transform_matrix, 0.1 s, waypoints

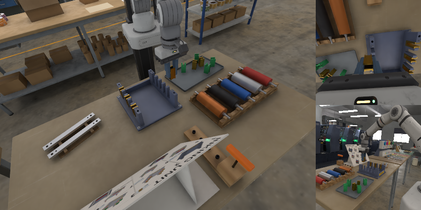R 677 -66 160, -1 0 -100, 16 -99 0, 22. Base. Camera 1176 -272 552, -66 17 -73, 35 93 -9
matrix: 0.987 0.163 -0.011 0.677 0.163 -0.987 0.000 -0.066 -0.011 -0.002 -1.000 0.160; gripper: 0.022
base: 0.000 0.000 0.000

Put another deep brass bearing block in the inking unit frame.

matrix: 0.984 0.178 -0.003 0.684 0.178 -0.984 0.000 -0.077 -0.003 -0.001 -1.000 0.158; gripper: 0.000
